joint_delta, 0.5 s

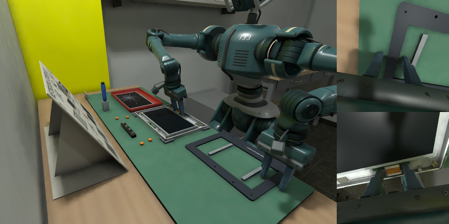R joints 95 21 -108 103 -74 77 -107, 356 -44 34, -26 -2 -97, 7 -100 0, 43. L joints 109 90 -122 113 -96 76 -152, 354 436 26, 4 -1 -100, 7 -100 1, 41. Torso joints 387. Base. Camera 793 647 392, -44 -80 -41, -88 48 2

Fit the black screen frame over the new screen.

R499501499500500500500501 L500499500499500500500460 B500500500
